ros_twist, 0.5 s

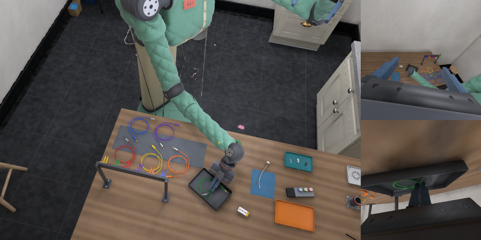R 735 -385 26, 15 -69 -71, 98 21 0, 3. L 618 59 735, 19 -89 -40, -97 -23 4, 110. Camera 892 -812 1358, -34 37 -87, 67 74 4

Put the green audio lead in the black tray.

right_twist: {linear: {x: 0.001, y: 0.001, z: 0.000}, angular: {x: 0.00, y: 0.00, z: 0.00}}
right_gripper: {position: 0.019}
left_twist: {linear: {x: 0.000, y: 0.000, z: 0.000}, angular: {x: 0.00, y: 0.00, z: 0.00}}
left_gripper: {position: 0.110}
